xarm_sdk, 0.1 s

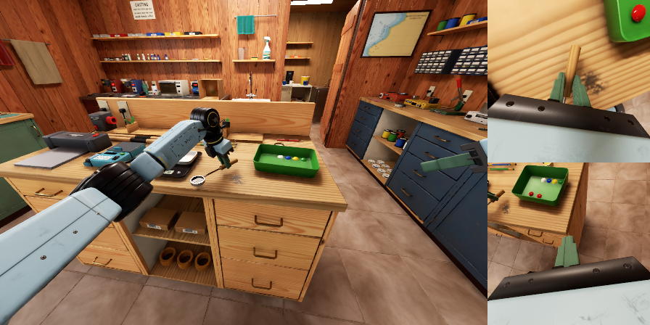R 452 -333 201, 66 28 -70, 39 -92 -1, 0. L 658 165 43, 26 -21 -94, -57 -82 2, 17. Camera 110 13 377, 86 12 -50, 14 -99 0
right.set_servo_cartesian([452.2, -332.6, 201.3, -179.4, -45.5, 22.3])
right.set_gripper_position(0)
left.set_servo_cartesian([657.8, 164.6, 42.6, 178.6, -19.6, -34.2])
left.set_gripper_position(129)

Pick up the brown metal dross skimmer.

right.set_servo_cartesian([452.1, -332.7, 201.2, -179.4, -45.5, 22.3])
right.set_gripper_position(1)
left.set_servo_cartesian([647.0, 159.7, 51.4, 178.4, -19.8, -43.4])
left.set_gripper_position(0)
